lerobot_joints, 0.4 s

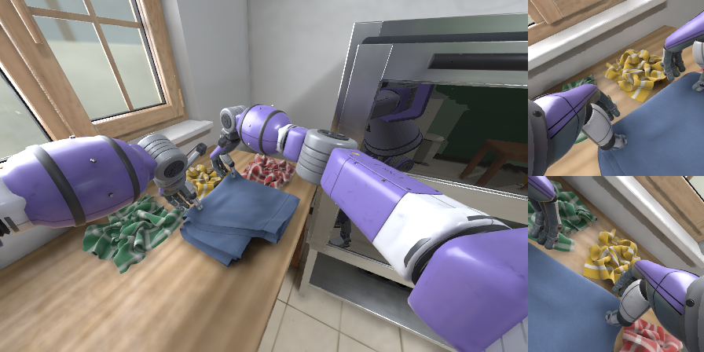R joints 115 29 -75 45 80 -69 -15, 705 -243 879, -16 -16 -97, 87 45 -21, 38, tips 15 20 124, 21 73 126, 4 74 125, -13 74 121. L joints 125 4 -100 70 71 -69 98, 621 -94 877, -11 -30 -95, -91 -34 22, 39, tips 15 -20 125, 21 -74 126, 4 -74 126, -13 -74 121. Torso joints 345. Base. Head -34 34. Camera 183 -50 1243, 68 -47 -56, -56 -83 0
{"right_j1.pos": 115.0, "right_j2.pos": 28.7, "right_j3.pos": -74.7, "right_j4.pos": 44.6, "right_j5.pos": 79.6, "right_j6.pos": -69.0, "right_j7.pos": -15.0, "right_grip.pos": 40, "right_thumb_x.pos": 14.6, "right_thumb_y.pos": 20.3, "right_thumb_z.pos": 124.3, "right_index_x.pos": 21.1, "right_index_y.pos": 73.4, "right_index_z.pos": 125.7, "right_middle_x.pos": 3.6, "right_middle_y.pos": 73.7, "right_middle_z.pos": 125.2, "right_ring_x.pos": -12.9, "right_ring_y.pos": 73.9, "right_ring_z.pos": 121.5, "left_j1.pos": 125.3, "left_j2.pos": 4.4, "left_j3.pos": -100.5, "left_j4.pos": 70.1, "left_j5.pos": 70.9, "left_j6.pos": -69.1, "left_j7.pos": 98.3, "left_grip.pos": 40, "left_thumb_x.pos": 15.1, "left_thumb_y.pos": -20.1, "left_thumb_z.pos": 124.5, "left_index_x.pos": 21.1, "left_index_y.pos": -73.6, "left_index_z.pos": 125.7, "left_middle_x.pos": 3.8, "left_middle_y.pos": -73.6, "left_middle_z.pos": 125.7, "left_ring_x.pos": -12.8, "left_ring_y.pos": -74.3, "left_ring_z.pos": 121.3, "t1.pos": 344.8, "forward.pos": 0.0, "left.pos": 0.0, "turn_left.pos": 0.0, "pan.pos": -34.3, "tilt.pos": 34.3}

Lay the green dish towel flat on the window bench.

{"right_j1.pos": 115.0, "right_j2.pos": 27.4, "right_j3.pos": -73.9, "right_j4.pos": 43.0, "right_j5.pos": 79.3, "right_j6.pos": -66.6, "right_j7.pos": -15.7, "right_grip.pos": 43, "right_thumb_x.pos": 14.6, "right_thumb_y.pos": 19.3, "right_thumb_z.pos": 124.3, "right_index_x.pos": 21.1, "right_index_y.pos": 74.2, "right_index_z.pos": 125.7, "right_middle_x.pos": 3.6, "right_middle_y.pos": 75.4, "right_middle_z.pos": 125.3, "right_ring_x.pos": -12.9, "right_ring_y.pos": 74.7, "right_ring_z.pos": 121.4, "left_j1.pos": 126.5, "left_j2.pos": 4.3, "left_j3.pos": -102.4, "left_j4.pos": 69.0, "left_j5.pos": 70.8, "left_j6.pos": -67.7, "left_j7.pos": 97.9, "left_grip.pos": 42, "left_thumb_x.pos": 15.2, "left_thumb_y.pos": -19.4, "left_thumb_z.pos": 124.6, "left_index_x.pos": 21.1, "left_index_y.pos": -73.8, "left_index_z.pos": 125.7, "left_middle_x.pos": 3.9, "left_middle_y.pos": -73.8, "left_middle_z.pos": 125.7, "left_ring_x.pos": -12.7, "left_ring_y.pos": -74.4, "left_ring_z.pos": 121.3, "t1.pos": 344.0, "forward.pos": -0.1, "left.pos": 0.0, "turn_left.pos": 0.0, "pan.pos": -34.3, "tilt.pos": 34.3}
